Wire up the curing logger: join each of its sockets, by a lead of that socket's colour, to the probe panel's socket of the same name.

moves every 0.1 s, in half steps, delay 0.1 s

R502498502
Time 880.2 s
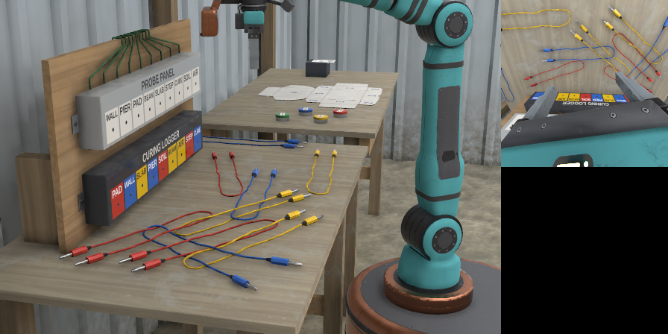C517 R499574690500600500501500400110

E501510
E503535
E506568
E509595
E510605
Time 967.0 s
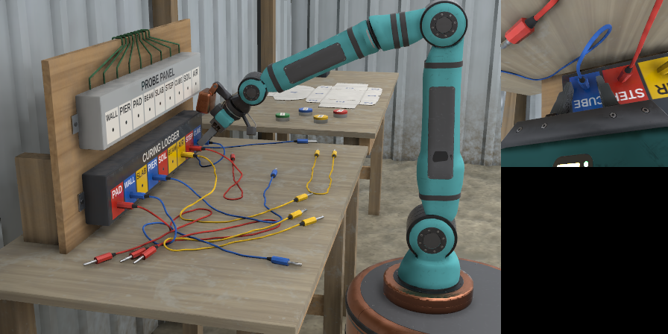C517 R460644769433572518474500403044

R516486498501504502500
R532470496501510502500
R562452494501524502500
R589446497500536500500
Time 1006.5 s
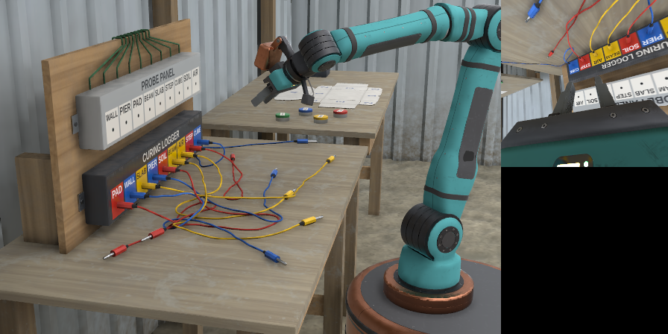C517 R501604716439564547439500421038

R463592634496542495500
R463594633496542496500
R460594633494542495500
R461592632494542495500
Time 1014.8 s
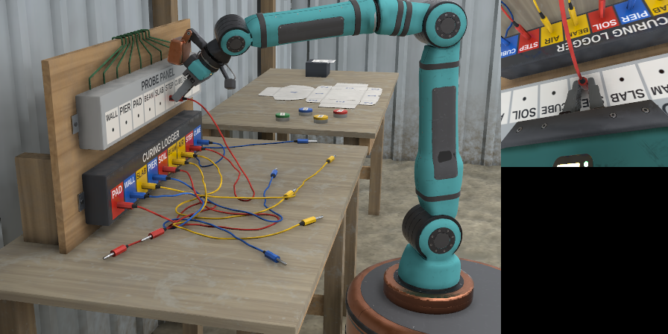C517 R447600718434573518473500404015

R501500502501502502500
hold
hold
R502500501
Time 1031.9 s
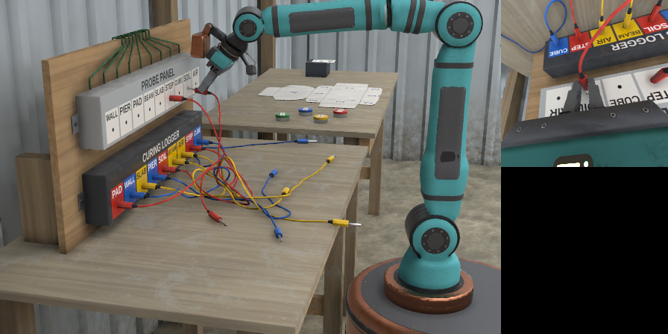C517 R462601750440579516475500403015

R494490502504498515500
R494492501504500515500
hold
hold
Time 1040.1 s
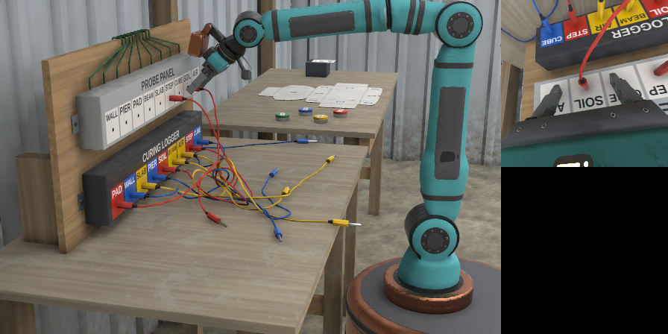C517 R458598750433572518474500403090

R561450411
R564462384499500496500
R564476367498498494500
R562488359
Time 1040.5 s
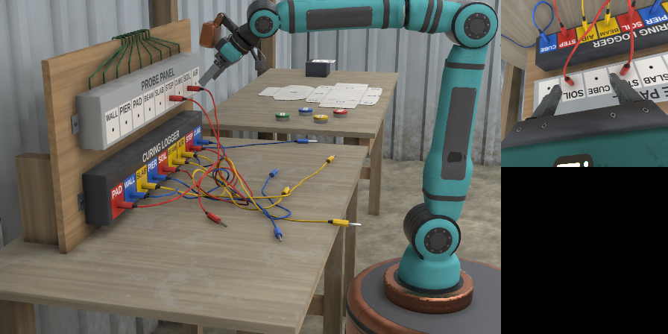C517 R469591731435574518474500403090

R562496357498498494500
R560502356497500495500
R560508356496500493500
R560512356
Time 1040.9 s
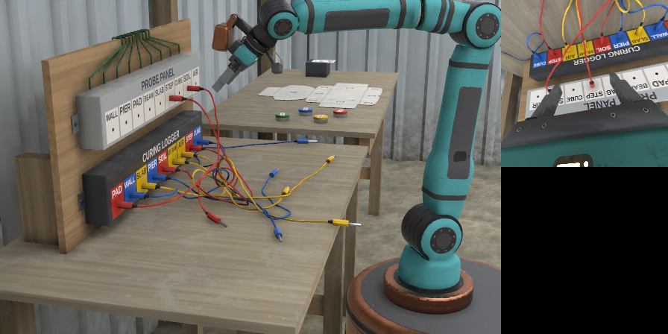C517 R478591709437575517474500403090

R562516357498498494500
R562520357498500494500
R560522358498500492500
R560524358
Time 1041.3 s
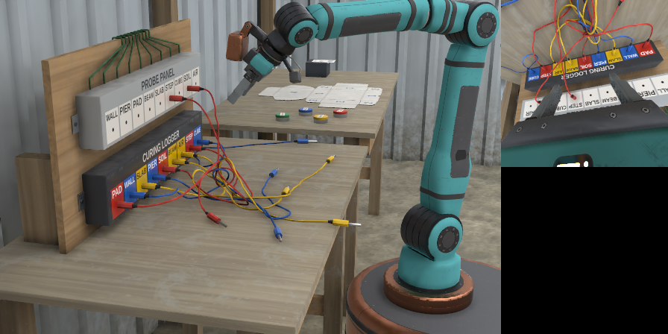C517 R490595681439578517474501403090

R562524359497498495500
R562524359497498495500
R559524364496500493500
R554522374
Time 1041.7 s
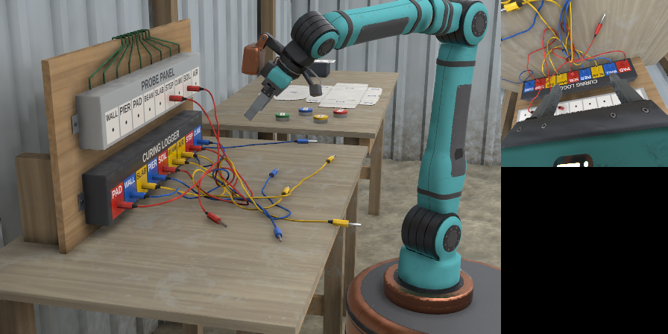C517 R501599656442580516474500403090

R546520393498500494500
R535514420
R523510448
R514504474497500497500
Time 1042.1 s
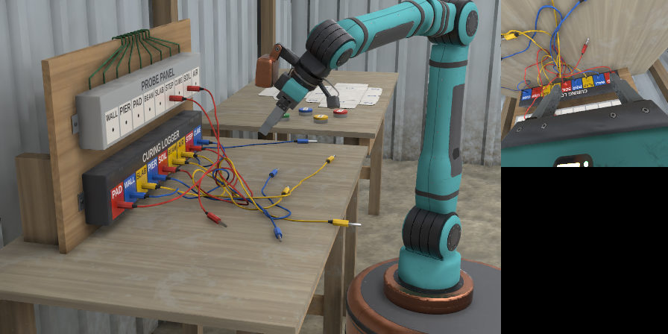C517 R507602640444581516474501403090

R508500490
hold
hold
hold
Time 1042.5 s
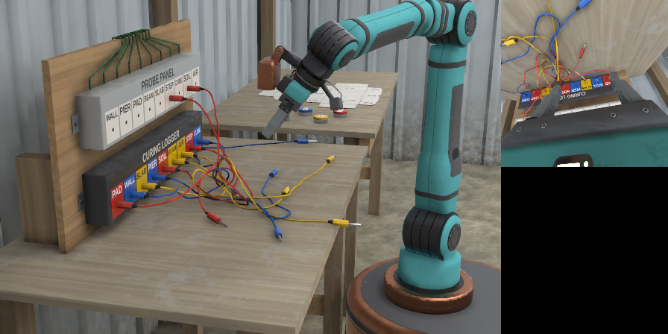C517 R508602639445582515474500403090

hold
hold
R501496504
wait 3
R489516505501508504460
R471540508502518506460
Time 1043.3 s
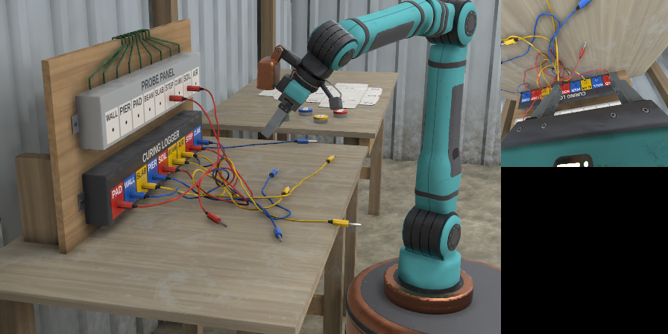C517 R507602639444582515473500404082

R447574512504530507460
R430598516505536509468
R416616520506542511500
R409622522507544512500
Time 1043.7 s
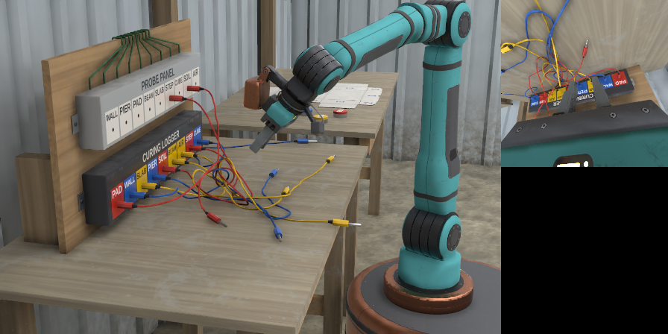C517 R496619641445578529454500411028

R415616519508544512500
R424604518507540512500
R444578515506530508500
R463552512505522506500
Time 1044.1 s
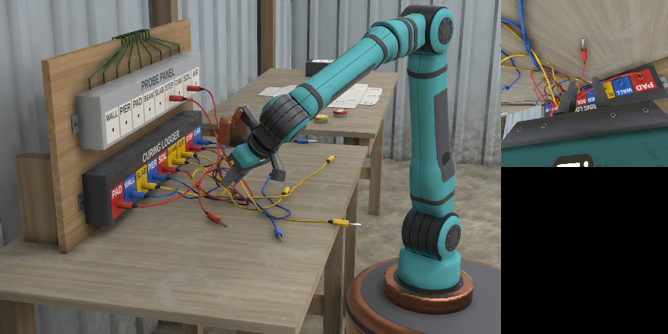C517 R481638644449573545434500425028

R481526509503514503500
hold
hold
hold
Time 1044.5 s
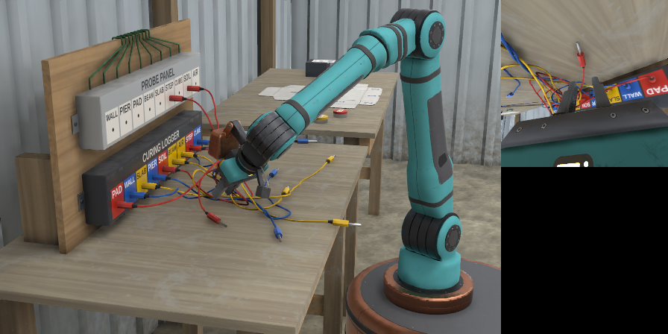C517 R479642645451572549429500429028

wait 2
R490520513500504500500
R477542525500506500500
R468568536500508500500
R470576535500508500500
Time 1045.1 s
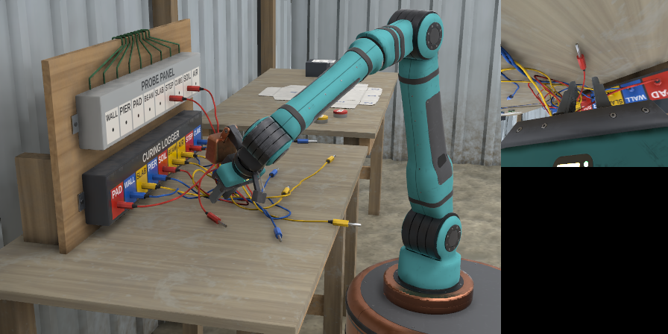C517 R476647648452572550428500431028

R480566527
R488548516
R496524510
hold
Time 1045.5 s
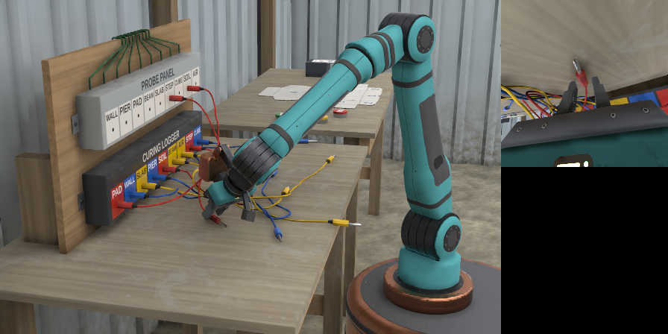C517 R472659652454572552425500433028

R500502503
R501498501
hold
hold
R501496501500500500493
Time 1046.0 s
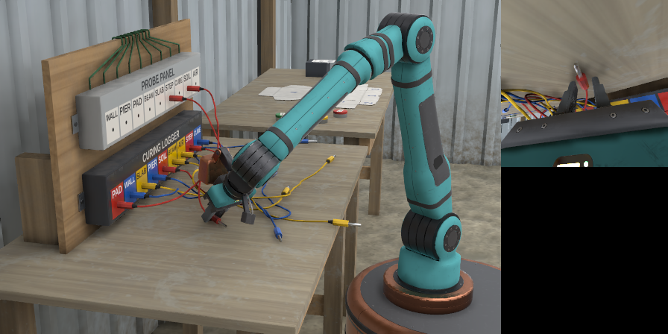C517 R472659652454572552425500433028

hold
R501498501500500500493
hold
R501498501499500501494
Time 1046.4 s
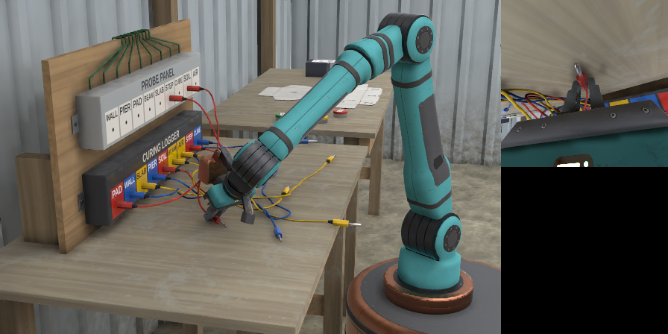C517 R472659652454572552425501433016

hold
R503496500
R505488491500504500500
R509480478500508500494
